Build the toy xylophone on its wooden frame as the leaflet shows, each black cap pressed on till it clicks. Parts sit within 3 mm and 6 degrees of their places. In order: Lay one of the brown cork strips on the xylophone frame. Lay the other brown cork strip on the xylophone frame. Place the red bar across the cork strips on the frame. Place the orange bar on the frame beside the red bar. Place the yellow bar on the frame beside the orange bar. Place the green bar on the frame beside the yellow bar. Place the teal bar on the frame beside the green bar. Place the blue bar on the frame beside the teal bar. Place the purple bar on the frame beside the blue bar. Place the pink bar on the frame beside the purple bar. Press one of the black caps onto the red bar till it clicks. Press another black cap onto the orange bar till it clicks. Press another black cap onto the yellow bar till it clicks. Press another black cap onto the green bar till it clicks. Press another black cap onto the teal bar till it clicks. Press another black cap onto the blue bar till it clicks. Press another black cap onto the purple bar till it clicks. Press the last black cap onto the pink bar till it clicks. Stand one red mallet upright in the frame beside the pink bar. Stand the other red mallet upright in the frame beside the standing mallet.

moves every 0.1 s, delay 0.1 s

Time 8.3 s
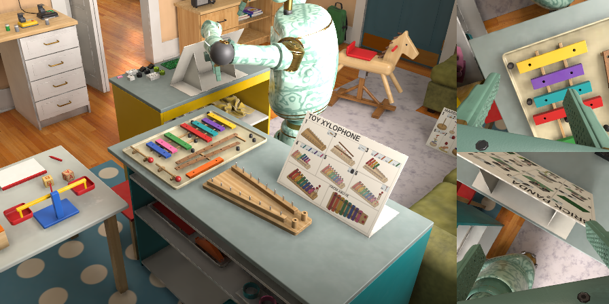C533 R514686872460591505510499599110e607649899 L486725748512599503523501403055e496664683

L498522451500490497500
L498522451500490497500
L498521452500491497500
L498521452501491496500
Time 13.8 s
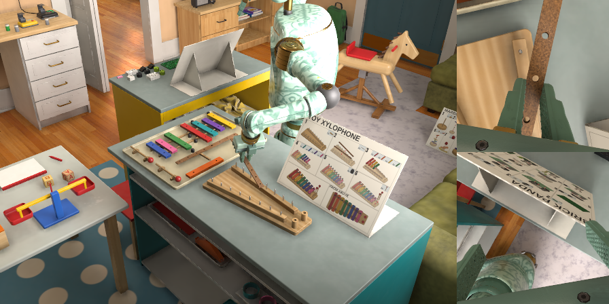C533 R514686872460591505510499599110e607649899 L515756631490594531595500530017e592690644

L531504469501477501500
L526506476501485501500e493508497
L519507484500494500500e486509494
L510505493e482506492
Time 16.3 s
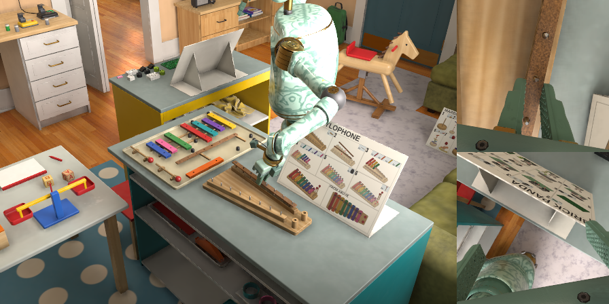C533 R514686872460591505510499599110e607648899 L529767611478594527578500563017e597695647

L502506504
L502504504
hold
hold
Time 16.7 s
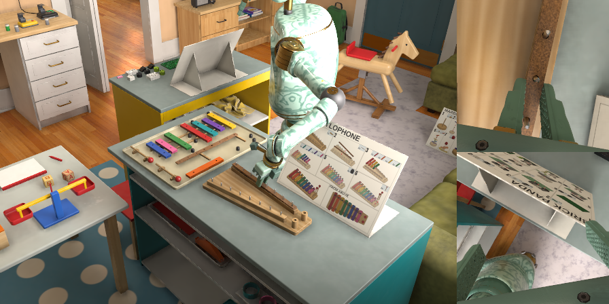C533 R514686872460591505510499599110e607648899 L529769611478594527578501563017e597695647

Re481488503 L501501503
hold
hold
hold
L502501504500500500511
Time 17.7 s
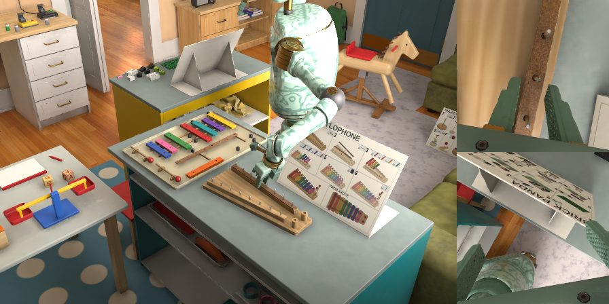C533 R514686872460591505510499599110e607649900 L529769610478594526578501563028e597695647

L501480505501501500500
L494475515501504500500
L484475527501507501500
L479482533501512500500e477498490
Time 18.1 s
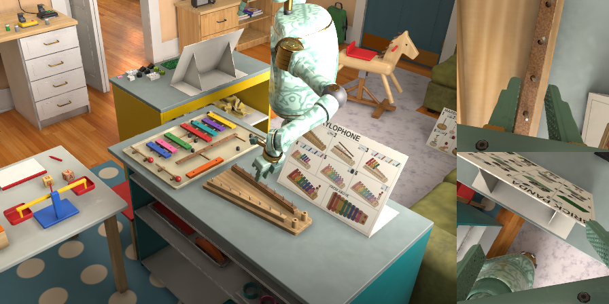C533 R514686872460591505510499599110e607649900 L529764611478594527578500562028e598692647

L479491534500517500500
L479497533500519500500
L481499532501520500506
L481499532501520500500
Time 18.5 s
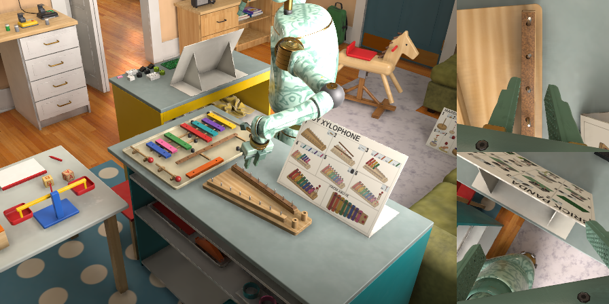C533 R514686872460591505510499599110e607649900 L519757625485594530591501542028e594690645

L481500532501519500500
L481500532501519500500
L481500532500519500500e459501489
L481500531500519500500
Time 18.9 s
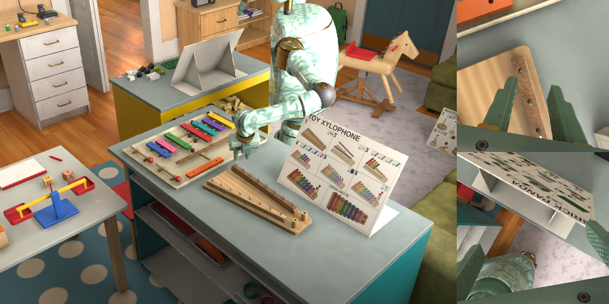C533 R514686872460591505510499599110e607649900 L510757637495594534599500515034e585688641

L481500531500519500500
L481501531501519500500
L481501531501519500500
L481500531500519500500
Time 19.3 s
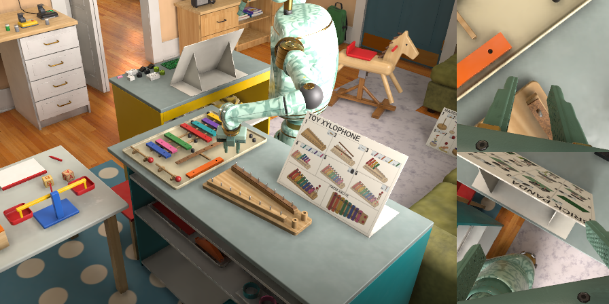C533 R514686872460591505510499599110e607649900 L501757650504594534599500487034e573687639

L481499531500519500500
L481500530500519500500
L481501530500520500500
L482502530500519500500
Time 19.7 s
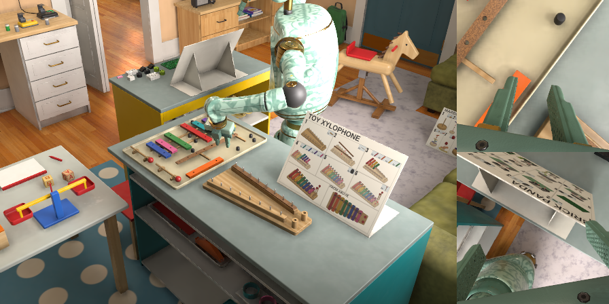C533 R514686872460591505510499599110e607649900 L493758662514594532592500460034e558685639

L482503530500519500500
L480505531500518500500
L479509532500517500500
L482513527500512500500
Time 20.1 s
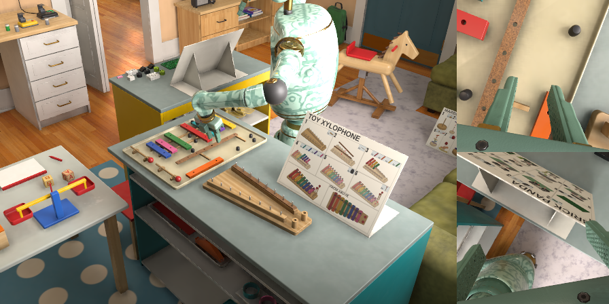C533 R514686872460591505510499599110e607649900 L484759674522594526577500436034e541684642

L488516519500506500500e466502515
L496512510
hold
L502501502
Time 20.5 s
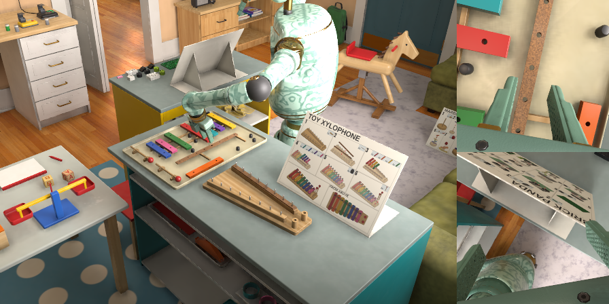C533 R514686872460591505510499599110e607649900 L478765682526594524569499427034e529684647

hold
hold
L502505502500500501500
L502511502499501502500
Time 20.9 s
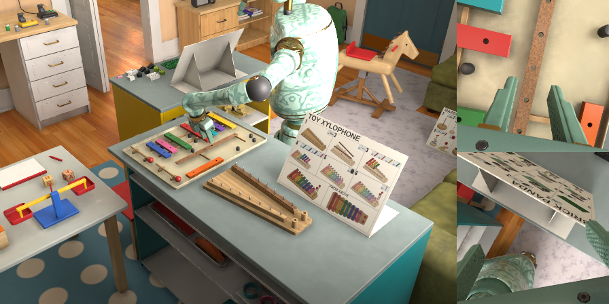C533 R514686872460591505510499599110e607649900 L478765682525594524569500427034e529684647

L502518502498501502500
L502522502
L502519502499500501500
L502514502
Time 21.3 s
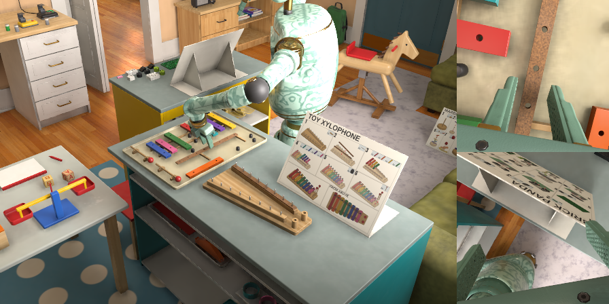C533 R514686872460591505510499599110e607649900 L478772682524595522568500427034e527686648

L502508502
L502503502499500500466
hold
L502499502500500500500
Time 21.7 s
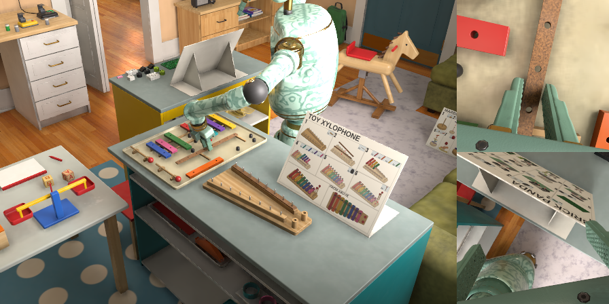C533 R514686872460591505510499599110e607649900 L477776682523595521568500427017e526687648

hold
L502499501
L503491501
L503479501
L506467493500496500500
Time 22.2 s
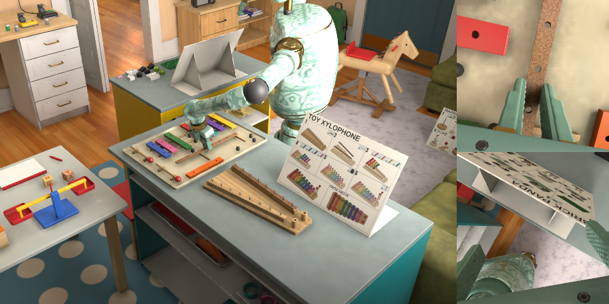C533 R514686872460591505510499599110e607649900 L477774682523595522568500427017e527687648

L511462483500490499500
L516468471500482499500
L519478462501476499500
L522488457501473499500
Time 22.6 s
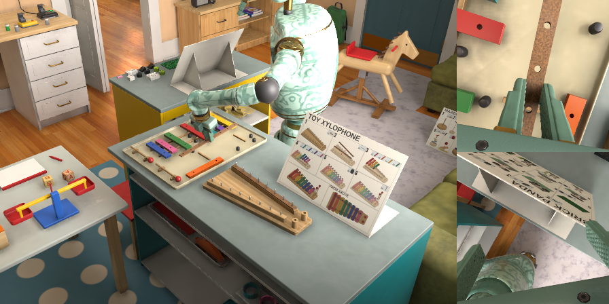C533 R514686872460591505510499599110e607649900 L480760675519595525578501437017e538684643

L522494456501472499500
L523498455500471499500
L522499455500471499500
L522500455501472499500
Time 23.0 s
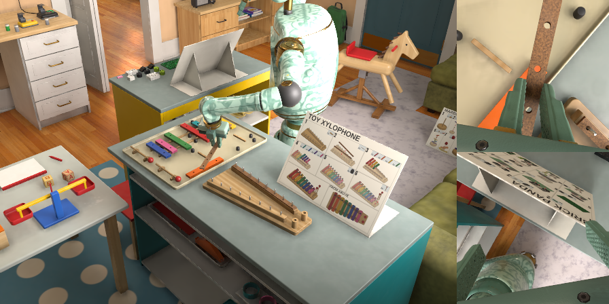C533 R514686872460591505510499599110e607649900 L488757655508595532596501474017e558685639

L521500455501472499500e514504501
L522500455500472500500e510505501
Re482484500 L521499456500472500500e506505501
L521499456501472500500e500502501
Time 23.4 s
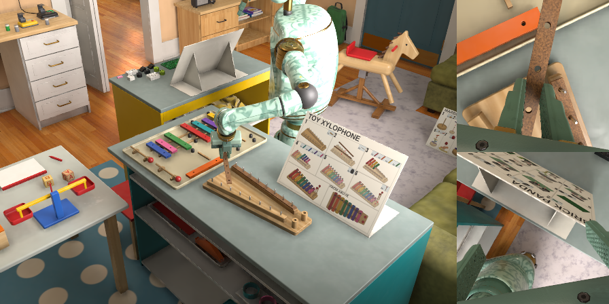C533 R514686872460591505510499599110e607650900 L497757635495594533599500515017e571687639

L522500456501472500500e495502501
L522501456501472500500e490502499
L521502456501472500500e486502499
L521502457501475500500e479503498
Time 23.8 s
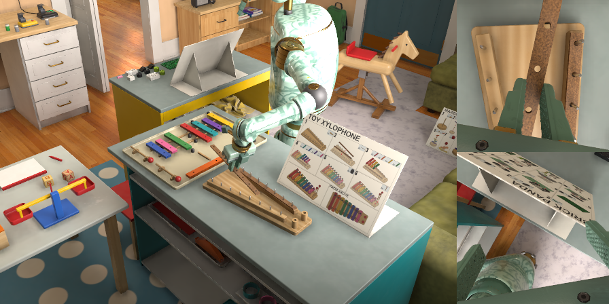C533 R514686872460591505510499599110e607649900 L504756617483594530587500550017e579689640

L522504459500479500500
L518506470500486500500
L514507482501494499500
L508504495
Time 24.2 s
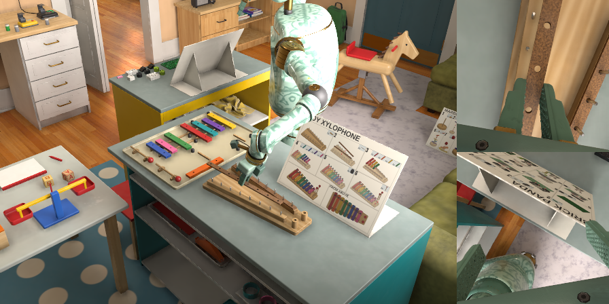C533 R514686872460591505510499599110e607649900 L513758596473594523564499577017e579689640

L504502504500500500500
L503501510
hold
L503502512
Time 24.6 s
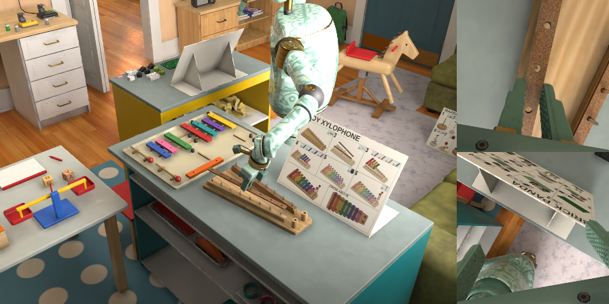C533 R514686872460591505510499599110e606649900 L514759591473594521562500578017e576689640

L503507512
L504512513502500500500
L503514513502499501500
L502512513
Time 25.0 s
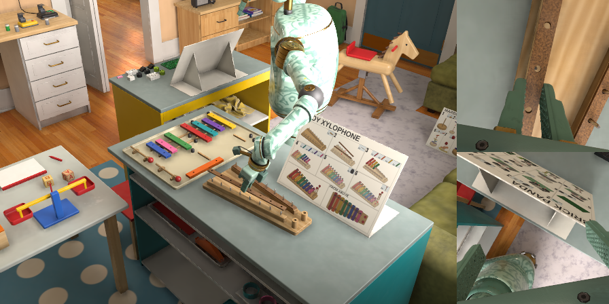C533 R514686872460591505510499599110e607649900 L514761592473594522562500578017e575689640

L502509512501500501500
L502505512
L501503513
L500503513
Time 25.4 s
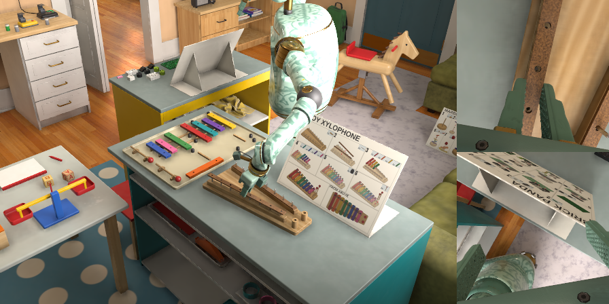C533 R514686872460591505510499599110e607649900 L514766592473594522562500578017e574690640

L499502512501500502500
L499500512
hold
hold
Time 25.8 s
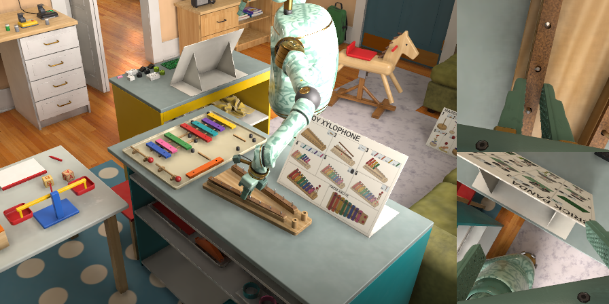C533 R514686872460591505510499599110e607649900 L514769592473594521562500578017e573691639

hold
R505503505 L500494512500500502500
hold
hold
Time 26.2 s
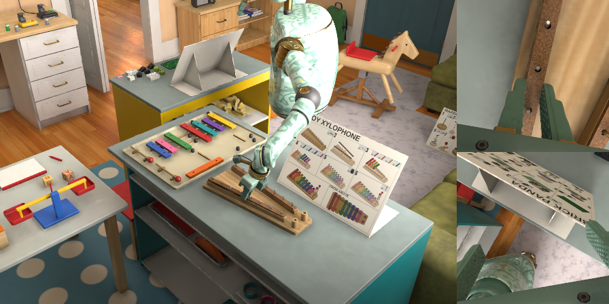C533 R514686872460591505510499599110e607649900 L514769592473594520562501578017e573691639

hold
L501495512500500502500
hold
hold
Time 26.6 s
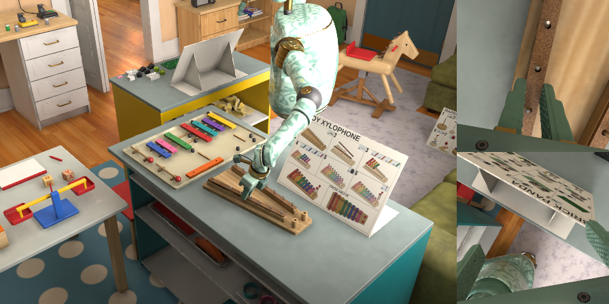C533 R514686872460591505510499599110e607649900 L514769592473594519562502578017e574691640

L501496512502500501500
hold
L501495512501500501511
hold
